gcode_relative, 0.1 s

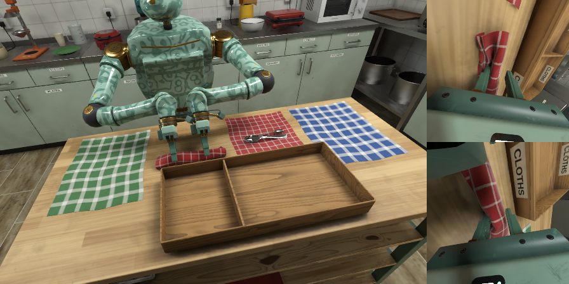R 561 -63 27, 61 0 -79, 79 -4 61, 34. L 563 59 28, 62 -1 -79, 79 -3 62, 34. Base. Camera 1206 -14 606, -76 12 -63, 21 98 -6

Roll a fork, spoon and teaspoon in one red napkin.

T1 G91 G1 X0.8 Y-0.1 Z0.7 A-0.3 B0.1 C0.0 S45.9
T2 G91 G1 X-0.4 Y0.8 Z1.4 A-0.4 B0.0 C-0.3 S45.5
